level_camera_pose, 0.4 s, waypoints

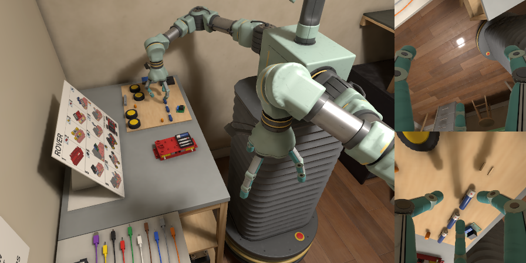R -198 767 1139, 0 100 0, 97 0 23, 61, tips 0 -39 147, 33 19 146, -33 19 146. L 148 512 425, 0 100 0, -29 0 96, 142, tips 0 82 147, 71 -41 147, -71 -41 147. Base. Camera 825, -2 67 74, 100 2 0
R451692535500600500597500523061t500500500i500500500m500500500 L537628356500600500471500596142t500500500i500500500m500500500 B500500500

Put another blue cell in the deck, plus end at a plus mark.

R450700535500600500597500525062
